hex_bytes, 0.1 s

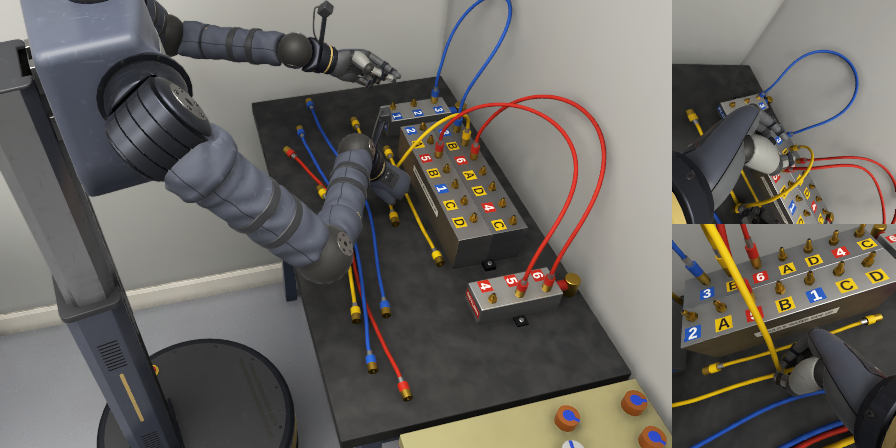R 117 988 1080, -11 76 65, 88 38 -29, 0, tips 15 35 124, 16 57 126, 7 44 66, -10 40 58, -21 40 53. L 123 791 1209, 87 23 -43, -34 -36 -87, 10, tips 15 -29 124, 15 -65 125, 7 -43 74, -10 -40 66, -21 -39 59. Base. Camera 1888, 0 72 69, 100 0 0

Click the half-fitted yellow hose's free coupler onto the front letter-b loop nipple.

87F7EC73F7E381D7B7FFF800800800800800800800800800800800800800800800800800800800800800E54800800800800800800800800800800800800800800800800800800
